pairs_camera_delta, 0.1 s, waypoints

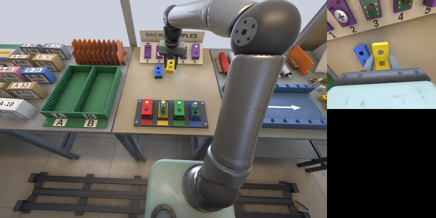R 37 -221 691, 0 54 84, 99 14 -9, 39. Camera 512, 0 -54 -84

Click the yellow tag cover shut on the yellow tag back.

position x=-20 y=+88 z=-104 rotation rx=-0.1 ry=+0.2 rz=+0.1 grip=-11
